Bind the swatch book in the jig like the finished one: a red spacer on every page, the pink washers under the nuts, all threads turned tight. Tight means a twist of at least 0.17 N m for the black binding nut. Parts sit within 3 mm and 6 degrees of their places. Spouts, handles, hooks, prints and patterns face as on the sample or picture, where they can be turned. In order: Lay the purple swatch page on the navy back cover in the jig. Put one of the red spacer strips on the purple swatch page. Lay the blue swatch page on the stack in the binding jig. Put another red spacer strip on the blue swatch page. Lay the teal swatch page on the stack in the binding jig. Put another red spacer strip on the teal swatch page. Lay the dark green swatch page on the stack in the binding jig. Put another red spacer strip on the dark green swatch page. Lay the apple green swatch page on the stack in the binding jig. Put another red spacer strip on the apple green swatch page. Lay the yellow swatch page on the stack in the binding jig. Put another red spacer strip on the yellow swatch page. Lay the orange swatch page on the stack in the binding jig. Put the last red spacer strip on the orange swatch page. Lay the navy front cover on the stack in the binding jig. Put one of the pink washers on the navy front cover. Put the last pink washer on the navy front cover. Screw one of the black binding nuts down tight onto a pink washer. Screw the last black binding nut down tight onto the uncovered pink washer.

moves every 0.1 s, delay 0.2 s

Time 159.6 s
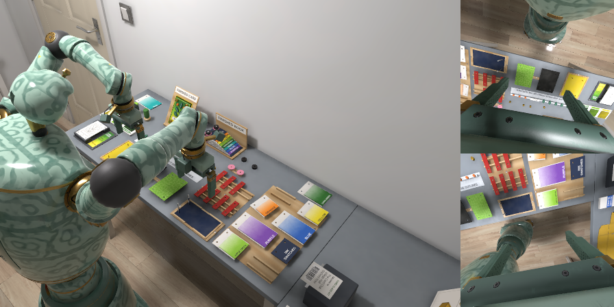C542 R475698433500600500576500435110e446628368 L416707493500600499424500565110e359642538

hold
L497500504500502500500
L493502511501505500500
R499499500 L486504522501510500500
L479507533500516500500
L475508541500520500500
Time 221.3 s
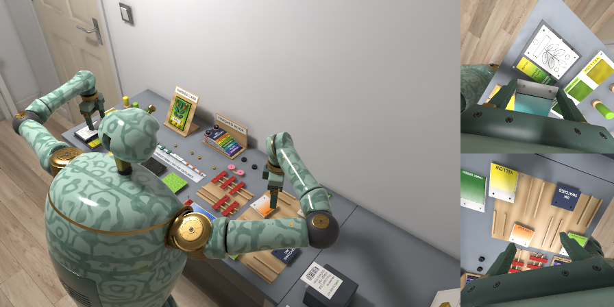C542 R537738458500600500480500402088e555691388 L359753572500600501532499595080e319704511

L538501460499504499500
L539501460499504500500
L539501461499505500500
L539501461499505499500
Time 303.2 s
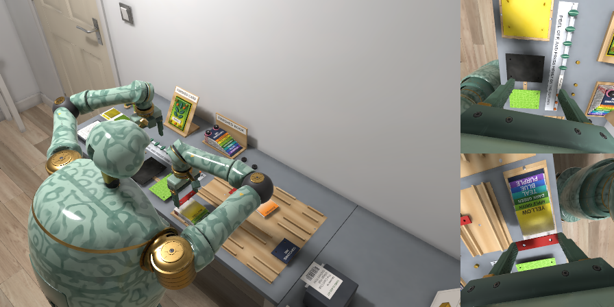C542 R459757472500600500434501425080e519700431 L422738530500600500577500564088e351700528

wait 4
R499500500
R498500502
R496501503
R496501503
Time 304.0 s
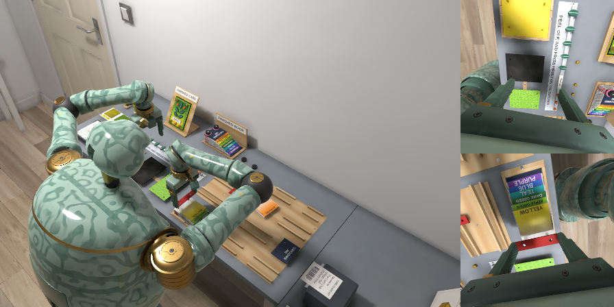C542 R459758473500600500434500425080e518700431 L422738530500600500577500564088e351700528

R496502502
R496502502
R497503501
R498504500
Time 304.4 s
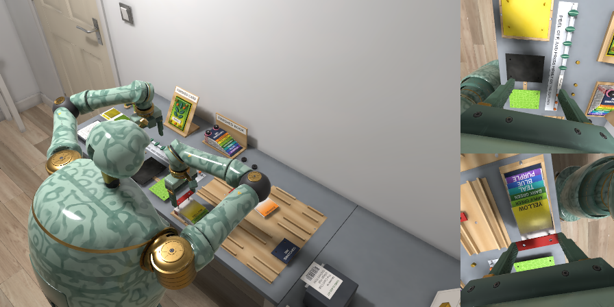C542 R457759474500600500434500425080e516700433 L422738530500600500577500564088e351700528

R499504500
R500504500
R500505500
R500505499
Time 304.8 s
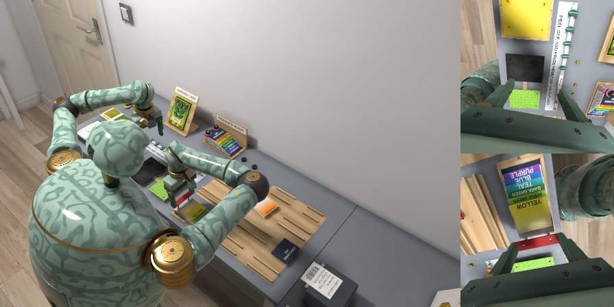C542 R456760474500600500434500425080e516701433 L422738530500600500577500564088e351700528

R500504499500499500500
R500504500
R500505500500500500500
R500505499
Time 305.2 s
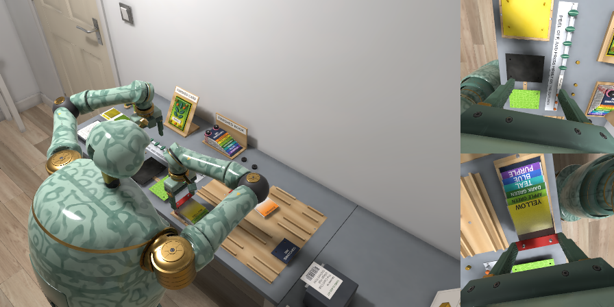C542 R457763474500600500435500424080e516703433 L422738530500600500577500564088e351700528

R500503499
hold
hold
R500502500
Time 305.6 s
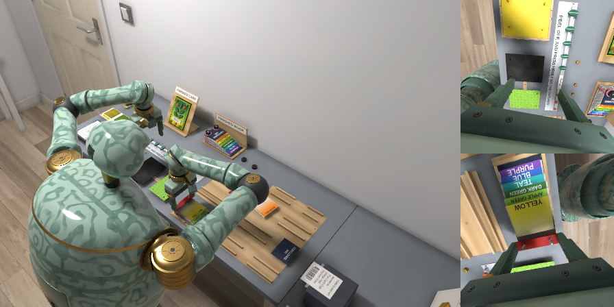C542 R457764474500600500434500424080e516704433 L422738530500600500577500564088e351700528

R500504500
R499504499
R499504499500500500510
R500503499500500500508
